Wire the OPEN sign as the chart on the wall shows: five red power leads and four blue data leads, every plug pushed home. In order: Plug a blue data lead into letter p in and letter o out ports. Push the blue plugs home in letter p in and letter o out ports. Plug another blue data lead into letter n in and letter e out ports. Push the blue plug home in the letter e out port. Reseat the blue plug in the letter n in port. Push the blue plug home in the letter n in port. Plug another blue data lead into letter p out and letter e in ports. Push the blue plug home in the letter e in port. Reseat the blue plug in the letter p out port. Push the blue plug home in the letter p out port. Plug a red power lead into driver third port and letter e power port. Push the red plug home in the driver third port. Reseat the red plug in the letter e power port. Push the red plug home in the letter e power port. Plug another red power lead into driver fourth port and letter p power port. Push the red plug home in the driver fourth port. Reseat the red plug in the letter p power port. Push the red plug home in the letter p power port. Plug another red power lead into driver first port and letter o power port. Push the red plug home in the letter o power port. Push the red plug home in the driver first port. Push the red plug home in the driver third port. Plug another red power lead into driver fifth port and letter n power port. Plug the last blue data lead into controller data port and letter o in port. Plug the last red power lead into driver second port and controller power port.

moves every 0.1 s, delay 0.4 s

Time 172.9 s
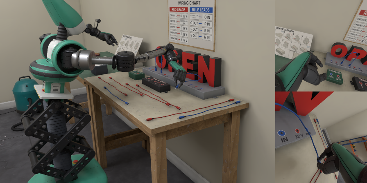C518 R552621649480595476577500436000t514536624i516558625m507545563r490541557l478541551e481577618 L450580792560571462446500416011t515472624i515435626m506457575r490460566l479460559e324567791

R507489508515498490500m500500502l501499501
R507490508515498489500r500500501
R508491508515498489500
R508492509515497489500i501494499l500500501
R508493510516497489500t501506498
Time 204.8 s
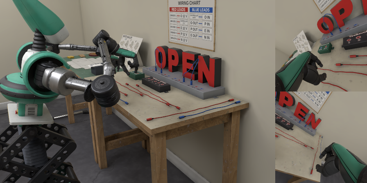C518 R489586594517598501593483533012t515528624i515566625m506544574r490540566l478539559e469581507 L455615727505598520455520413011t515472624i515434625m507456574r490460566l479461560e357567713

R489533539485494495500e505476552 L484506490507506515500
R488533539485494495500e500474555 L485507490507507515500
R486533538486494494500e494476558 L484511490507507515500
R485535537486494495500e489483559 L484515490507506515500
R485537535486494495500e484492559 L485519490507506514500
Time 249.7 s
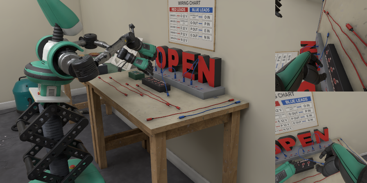C518 R513580654503571570600500496012t515528624i516566625m506543574r490540566l478539559e443569550 L512618709550571550426505567011t515472625i515434626m507457574r490460566l479461559e411568758

L498499502
R501502501498500500500 L496497505497498500500
R504505501495500500500 L492494509493495499500
R505508503492499499500 L487491514489492499500
R506509505491499499500 L484489519487490499500
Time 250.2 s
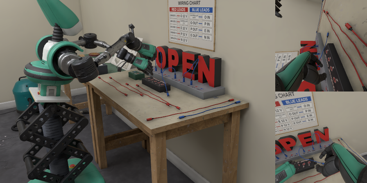C518 R513580654503571571600500496012t515528624i516566625m506543574r490540566l478539559e443569551 L512618708550571550426504567011t515472625i515434626m507457574r490460566l479461559e411568759

R506509505490499499500 L483488521487489498500
R506508504490499499500 L482488521487489498500
R507507504490500500500 L482488520486489499500e477501517
R507507505490500499500 L482488520486489499500e477500516
R507506505490499499500 L483488520486489499500e476501515
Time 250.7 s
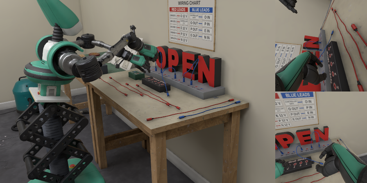C518 R515583655503578563600499497012t515528624i516566625m506543574r490540566l478539559e447570553 L507615714546577544419515557011t515472625i515434626m507457574r490460566l479461559e405569766

R506507505489499499500 L483489521486489499500e476503514
R507505505489500499500 L482488521486490498500e474502513
R507507505489499499500 L481490520486490499500e474503512
R507506505490499499500 L482488520486489499500e475501510
R507507505490500499500 L482489520486489499500e474501509
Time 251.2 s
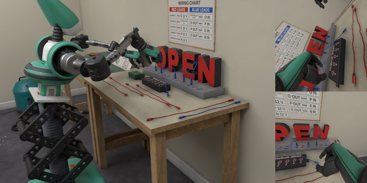C518 R519588656503588547600497499012t515528624i516566625m506543574r490540566l478539559e456571560 L497609725540586532411530534011t515472625i515434626m507457574r490460566l479461559e392571775

R507507505489500499500 L482489521487489498500e473501508
R507508505489499499500 L482489521487489498500
R507509505489499499500 L482490521486490499500
R507509505489499499500 L482489520486490499500
R507510505489499499500 L482489520486489499500
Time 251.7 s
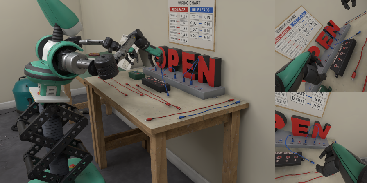C518 R523592658504596529600496500012t515528624i516566625m506543574r490540566l478539559e464571568 L487603736538591515408538506011t515472625i515434626m507457574r490460566l479461559e377572782

R507511505489499499500 L482489521486489499500
R507512505489499499500 L482489521486490499500
R507512506489499499500 L482489520486490499500
R507514506489499499500 L482489520486489498500
R507515505489499499500 L481489521486489498500
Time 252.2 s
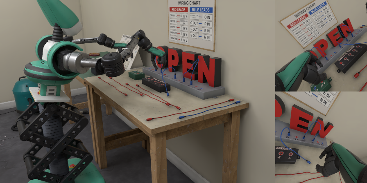C518 R527598660505600508600495503012t515528624i516566625m506543574r490540566l478539559e470572578 L477597747540592499411539477011t515472625i515434626m507457574r490460566l479461559e362572785

R507516505489500499500 L481490521486490499500
R507517505489500499500 L482489520487490499500
R507519505490499499500 L482490520486489499500
R507520505490499499500 L481490520486489499500
R506521504491499499500e504502515 L481490520486490499500
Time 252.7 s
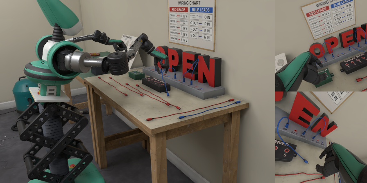C518 R531605662505599487600495506012t515528624i516566625m506543574r490540566l478539559e475573587 L467591758545588483419532450011t515472625i515434626m507457574r490460566l479461559e347572785

R505523504491499499500 L481489520486490498500
R504524503492499499500 L481489520486489498500
R503524503493499499500 L482490520487489499500
R503520501495500499500 L486492516490492499500
R501515501497500500500 L489494512492494499500
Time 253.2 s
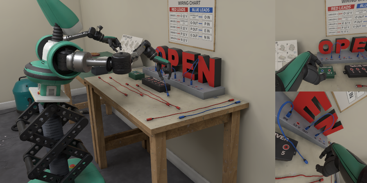C518 R535616664507595469600496508012t515528624i516566625m506543574r490540566l478539559e478575597 L457586768551580470432517429011t515472625i515434626m507457574r490460566l479461559e334570782

R500510501 L493496507495496500500
R500505500 L497498503498498500500
L499499501
R500500500
R500500500
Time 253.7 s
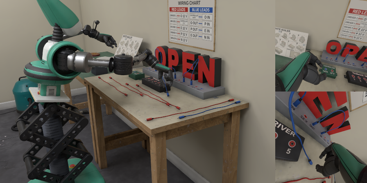C518 R537627665507590458599496509012t515528624i516566625m506543574r490540566l478539559e479579603 L449581777559571463445502416011t515472625i515434626m507457574r490460566l479461559e324570779

hold
R500500499499500500500
R500504498496503499500
R501509497494505499500
R501515498495504499500
R500519500497502499500
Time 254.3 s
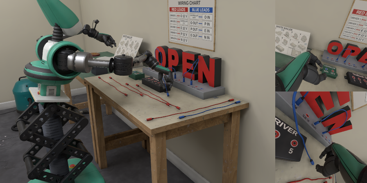C518 R537628665508590458599496510012t515528624i516566625m506543574r490540566l478539559e479579603 L448580778560571463447500415011t515472625i515434626m507457574r490460566l479461559e323569778

R499518499
R499513500e500502502
R500508500
R500504500
hold
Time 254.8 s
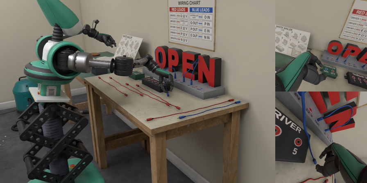C518 R538635664506587451600495504012t515528624i516566625m506543574r490540566l478539559e479582608 L448580778560571463447500415011t515472625i515434626m507457574r490460566l479461559e323569778

hold
hold
Rt500505500i500497500
R500500500
Ri500497500
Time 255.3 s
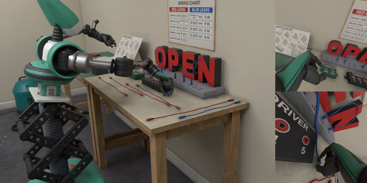C518 R538639664506587451600495504012t515528624i516566625m506543574r490540566l478539559e479583608 L448580778560571463447500415011t515472625i515434626m507457574r490460566l479461559e323569778

Rt500504500i500496500
Rt500504500
Rt500504500i500496500
Rt500504500i500496500
Rt500503499i500497499
Rt500508497i501492497m500500498r500500498l501500498
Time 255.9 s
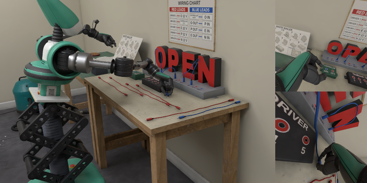C518 R538639664506587451600495504005t515533624i516562625m506543574r490540566l478539559e479583608 L448580778560571463447500415011t515472625i515434626m507457574r490460566l479461559e323569778

Rt501513495i502488495m500500497r500500497
Rt501514495i502488495l501500497
Ri502488496m500500497r500500497
Rm500500497r500500497l501500497
Rm500500497
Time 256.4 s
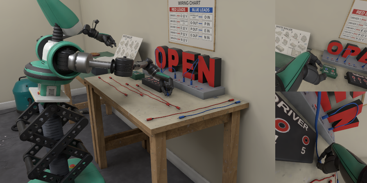C518 R538639664506587451600495504001t515536624i516559625m506543574r490540565l479539559e479583608 L448580778560571463447500415011t515472625i515434626m507457574r490460566l479461559e323569778

Ri502487496m500500497r500500497l500500498
Rm500500497l500500498
hold
Rm500500497r500501498l500501498
hold
